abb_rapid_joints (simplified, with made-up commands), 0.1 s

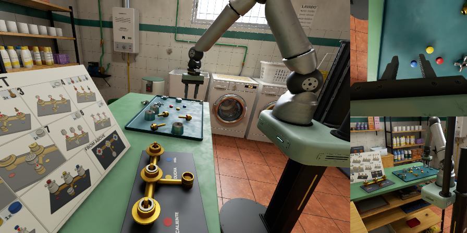R joints 17 30 -16 111 12 41 40, 454 -235 961, 0 0 -100, 99 17 0, 43. Torso joints 573. Base. Camera 578 654 1210, -5 -92 -39, -100 2 8
MoveAbsJ [17.1,29.8,-15.6,111.3,12.3,40.5,40.2], v10, fine, tool0;
g_MoveTo 42.6;
Set_torso [572.9];
Set_base [0.0,0.0,0.0];

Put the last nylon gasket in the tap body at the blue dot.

MoveAbsJ [23.0,32.4,-17.1,107.6,13.7,42.0,37.5], v400, fine, tool0;
Set_base [-0.2,0.0,0.0];
